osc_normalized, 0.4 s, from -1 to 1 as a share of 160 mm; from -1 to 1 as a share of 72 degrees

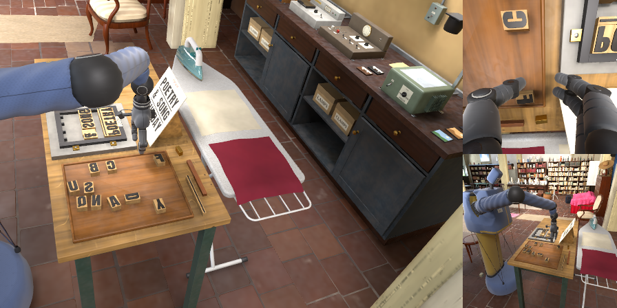R 773 -55 942, 0 1 -100, 8 100 1, 53, tips 0 -38 177, 15 38 178, -15 37 178. Base. Camera 506 -1172 1917, 40 65 -64, 91 -38 18

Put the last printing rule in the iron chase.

[0.378, -0.612, 0.000, -0.001, 0.001, -0.462, 0.29, 0.000, 0.000, 0.000, 0.000, 0.000, 0.000, 0.000, 0.000, 0.000, 0.000, 0.000, 0.000]
